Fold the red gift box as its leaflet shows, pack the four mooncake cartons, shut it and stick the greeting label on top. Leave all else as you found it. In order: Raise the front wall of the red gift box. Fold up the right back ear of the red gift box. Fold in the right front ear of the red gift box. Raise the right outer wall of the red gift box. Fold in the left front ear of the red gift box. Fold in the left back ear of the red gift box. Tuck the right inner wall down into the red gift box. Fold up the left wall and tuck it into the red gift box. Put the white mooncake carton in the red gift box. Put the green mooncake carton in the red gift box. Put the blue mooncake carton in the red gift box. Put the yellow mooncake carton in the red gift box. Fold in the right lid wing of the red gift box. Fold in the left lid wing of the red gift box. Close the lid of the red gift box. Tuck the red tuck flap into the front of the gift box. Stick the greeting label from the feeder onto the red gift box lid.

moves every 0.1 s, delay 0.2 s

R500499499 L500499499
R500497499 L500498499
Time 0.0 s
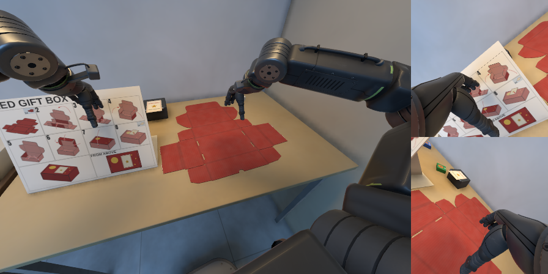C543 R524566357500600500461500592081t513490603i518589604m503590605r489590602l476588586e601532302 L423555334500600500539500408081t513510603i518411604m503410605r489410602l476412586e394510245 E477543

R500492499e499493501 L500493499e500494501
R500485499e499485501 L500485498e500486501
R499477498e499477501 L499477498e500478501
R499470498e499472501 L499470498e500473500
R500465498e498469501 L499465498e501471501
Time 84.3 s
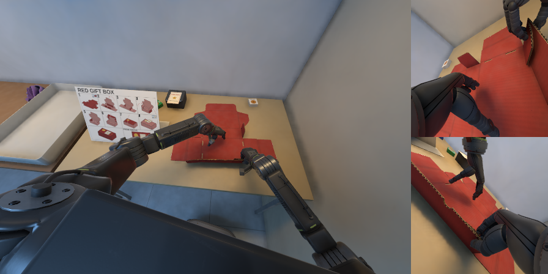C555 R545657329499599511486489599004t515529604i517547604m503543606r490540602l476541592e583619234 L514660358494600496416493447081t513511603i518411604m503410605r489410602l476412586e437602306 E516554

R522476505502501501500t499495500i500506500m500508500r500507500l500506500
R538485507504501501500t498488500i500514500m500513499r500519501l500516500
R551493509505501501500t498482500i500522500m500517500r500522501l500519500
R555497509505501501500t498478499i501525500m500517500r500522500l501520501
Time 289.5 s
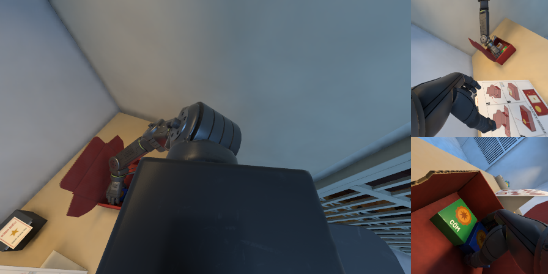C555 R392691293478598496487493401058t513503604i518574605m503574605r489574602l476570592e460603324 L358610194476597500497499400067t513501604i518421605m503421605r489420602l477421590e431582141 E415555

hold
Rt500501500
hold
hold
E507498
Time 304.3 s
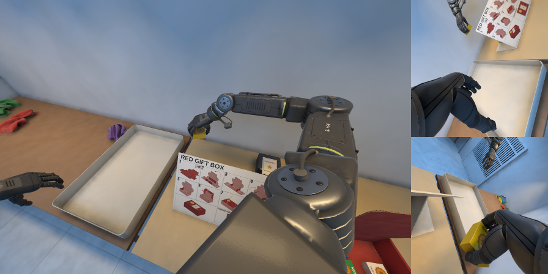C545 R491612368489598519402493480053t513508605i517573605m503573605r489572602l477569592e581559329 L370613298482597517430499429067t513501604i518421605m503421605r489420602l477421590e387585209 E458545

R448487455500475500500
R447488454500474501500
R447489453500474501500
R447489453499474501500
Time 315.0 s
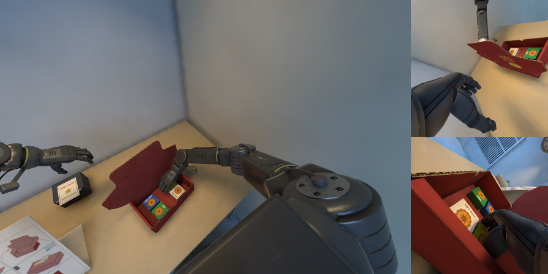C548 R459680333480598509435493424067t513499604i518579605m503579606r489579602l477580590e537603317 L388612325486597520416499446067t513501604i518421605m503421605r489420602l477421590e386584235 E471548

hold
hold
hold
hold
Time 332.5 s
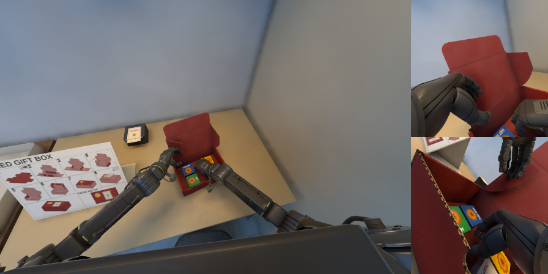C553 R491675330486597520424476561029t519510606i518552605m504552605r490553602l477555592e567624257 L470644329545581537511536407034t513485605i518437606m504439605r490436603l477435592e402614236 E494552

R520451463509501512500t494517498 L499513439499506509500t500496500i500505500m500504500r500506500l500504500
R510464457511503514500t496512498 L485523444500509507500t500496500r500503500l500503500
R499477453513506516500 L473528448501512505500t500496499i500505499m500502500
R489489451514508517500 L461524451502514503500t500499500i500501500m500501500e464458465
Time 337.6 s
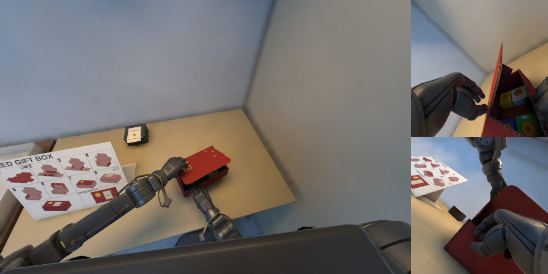C552 R485668298456567559459426553013t513526604i518552605m503551605r489553602l477555592e558621211 L476642315523589539447545428011t512472604i518448605m504448605r490447602l477445592e395608235 E494552

hold
Lt501503501
Lt500502500
R509499494499500500500t500494500i500506500m500510501r500506500l500506500
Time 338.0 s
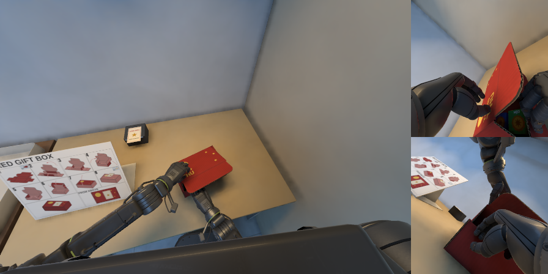C552 R484668298456567559459426553013t513526604i518552605m503552605r490553602l477555592e558622212 L477645313518591538449542425015t516476605i518448605m504448605r490447602l477445592e399612232 E494552

R525499481497501498500t500489500i500512500m500514501r500511500l500510500 Lt499501500
R540497470494502496500t500484500i500516500m500519500r500515500l500514500
R549494465492503494500t500482500i500518500m500516499r500518500l500517499 L501500499t498500500
R551485470489502492500t500485500i500514500m500511499r500515500l500514499 L502505498499499501500
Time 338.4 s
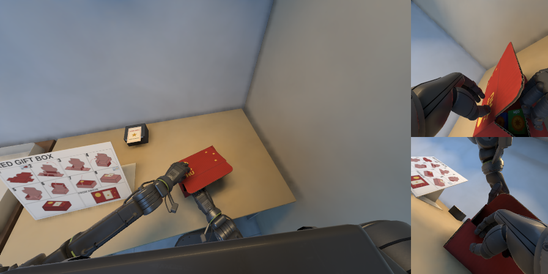C552 R487668296456568559459427554025t513522604i518557605m503560606r490557602l477560592e560620210 L477645313518591538450542424015t515476605i518448605m504448605r490447602l477445592e399612232 E494552

R549474483486502490500t500491500 L504515497497496503500t498500500
R545464495484501488500 L505524497496493505500t499500500
R542458503483501487500 L505528498496492506500
R533463505485500489500 L504529499496492506500
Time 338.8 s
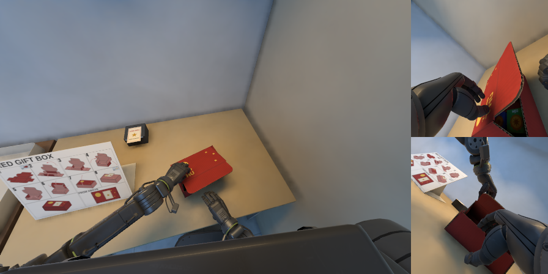C552 R503664287463578551455437563060t512503605i518576606m503576605r490576603l476578591e572611199 L478646313516591538450541423014t513474605i518448605m504448605r490447602l477445592e400613232 E494552

R521476503 L503528500496493505500
L502523500496494504500
L501515500
hold
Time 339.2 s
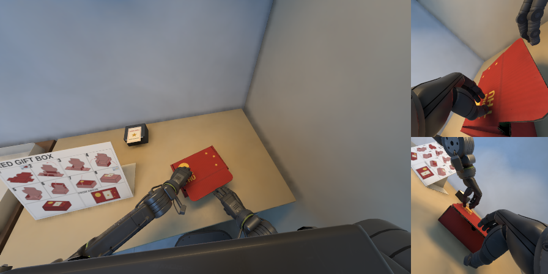C552 R515653287474589537448455573062t512502605i518576605m503577605r490577603l477578591e582606197 L478656312508594534455534418013t513474604i518448605m504448605r490447602l477445592e407618229 E494552

hold
hold
Lt500501501
hold
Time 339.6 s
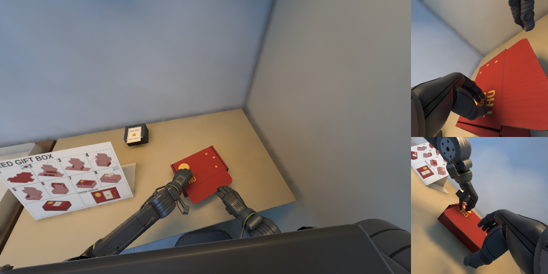C552 R516652287475590536448456573062t512502605i518576605m503577605r490577603l477578591e582605197 L479659312505595532457531415013t512473604i518448605m504448605r490447602l477445592e410619229 E494552

R499500501
R499500502 Lt501502501
hold
hold
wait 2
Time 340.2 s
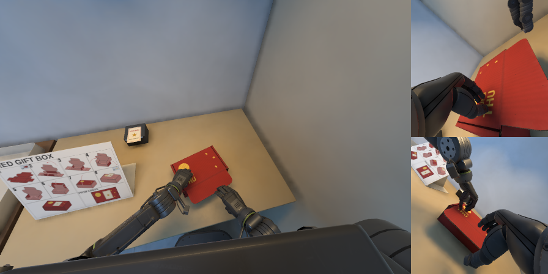C552 R515652288475590536448456573062t512502605i518576605m503577605r490577603l477578591e582606198 L479659312505595532457531415012t512473605i518448605m504448605r490447602l477445592e410619229 E494552

Lt502503500e507504493
Le516507484
Le524510477
Le524509478
hold
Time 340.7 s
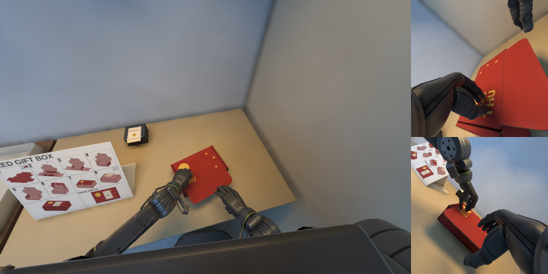C552 R515652288475590536448456573062t512502605i518576605m503577605r490577603l477578591e582606197 L479659312505595532457531415013t512473604i518448605m504448605r490447602l477445592e412620227 E494552

hold
hold
hold
R499500502499500500500t500499500i500501500m500501500l500501500
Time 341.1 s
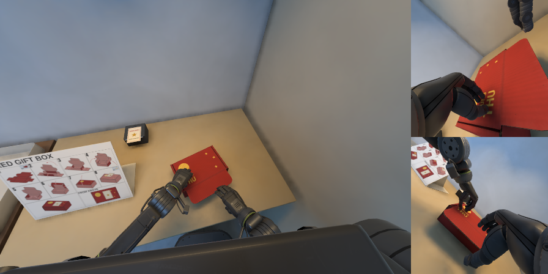C552 R515652288475590536448456573062t512502605i518576605m503577605r490577603l477578591e582606198 L479659312504595532457531415013t512473604i518448605m504448605r490447602l477445592e417622222 E494552

R494501514496501498500t500494500i500506500m500506500r500506500l500505498
R488502527493501495500t500489499i500509500m500512500r500511500l500509496
R483502538491502493500t500489498i500509499m500512500r500509500l500509496
R481502542489502493500t500493499i500507499r500507499e466537541
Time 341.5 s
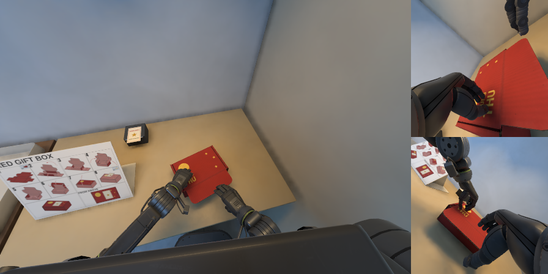C552 R514652290476591534448458574069t512499605i518580606m503580605r490580603l477581590e581607199 L479659312504595532457531415013t512473604i518448605m504448605r490447602l477445592e417622222 E494552

R480501543489502493500
R480502542489501493500e470530553
R482504538491501494500e480524554
R485507532493501495500e485517547 L500499501t501503501
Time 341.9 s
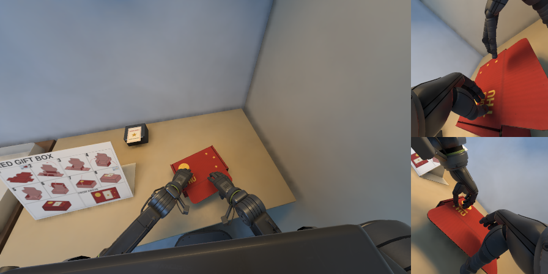C552 R509654303484596524447471580081t512489603i518588604m503590605r490589602l477588586e572618211 L479659312504595532457531415013t513473604i518448605m504448605r490447602l477445592e418622221 E494552

R491512522 L500486503500501499500
R495516513501501500500 L500473508500503498500
R499517505506500504500 L499474519498508496500
R500517500512500508500 L498485532496513493500t500499500
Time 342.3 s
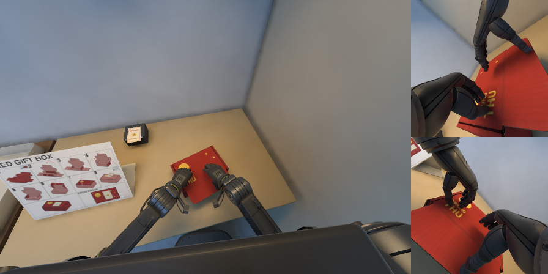C552 R504656312489598516446480582081t512489603i518589604m503590605r490590602l477588586e566625225 L479657312505595532457531415015t513475605i518448605m504448605r490447602l477445592e417622221 E494552

R501515499515500510500 L497496542495516491500t499498499
R501514500518500512500 L496502547494518489500
R501515501519500512500t501502501 L495503549494518488500
R500514501519500512500t501503501 L494503549493518488500
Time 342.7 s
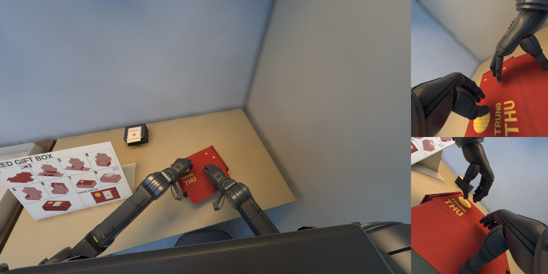C552 R504661314482594528448467579081t512487602i518589604m503590605r490590602l477588586e567624224 L479653322516595527447531421014t513475605i518448605m504448605r490447602l477445592e410619235 E494552

R500511500514500509500t501504501 L492503550493517489500e483457572
Rt501504501 L490504551494516490500e500467561
L490507550495515490500e519485548
L494511545496515490500
